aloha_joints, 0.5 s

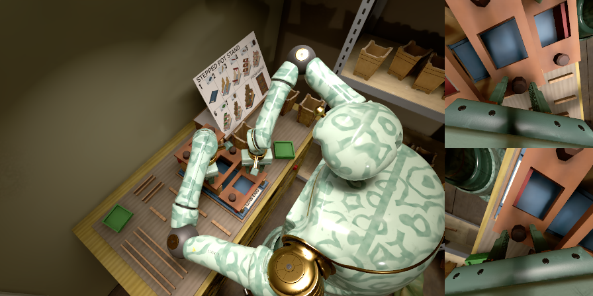R joints 120 18 -124 124 111 -66 168, 355 -70 900, 0 0 -100, 77 64 0, 44. L joints 72 19 -59 102 132 -154 -169, 465 78 951, 0 1 -100, -82 57 0, 44. Torso joints 295. Base. Camera 148 371 1739, 37 -44 -82, -79 -61 -3
[1.250, 0.331, -1.022, 1.788, 2.307, -2.691, -2.945, 0.40, 2.089, 0.306, -2.166, 2.164, 1.929, -1.157, 2.935, 0.40, 0.295, 0.000, 0.000, 0.000]

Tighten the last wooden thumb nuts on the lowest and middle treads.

[1.272, 0.344, -1.054, 1.788, 2.275, -2.623, -2.726, 0.40, 2.056, 0.326, -2.140, 2.162, 1.923, -1.199, 2.682, 0.40, 0.296, 0.000, 0.000, 0.000]
